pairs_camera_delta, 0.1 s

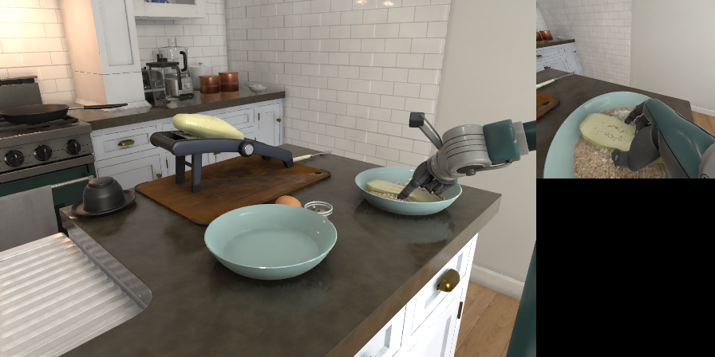R 319 28 871, -43 62 66, 63 -31 71, 33, tips 15 14 124, 15 80 125, 6 45 64, -10 42 57, -22 41 51. Camera 362, -2 -94 -35

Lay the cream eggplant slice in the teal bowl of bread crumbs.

position x=+0 y=+0 z=+0 grip=-15 thumb thumb_x=+1 thumb_y=+0 thumb_z=+0 index index_x=+1 index_y=+0 index_z=+0 middle middle_x=+0 middle_y=+0 middle_z=+5 ring ring_x=+0 ring_y=-1 ring_z=+4 little little_x=+1 little_y=-1 little_z=+2
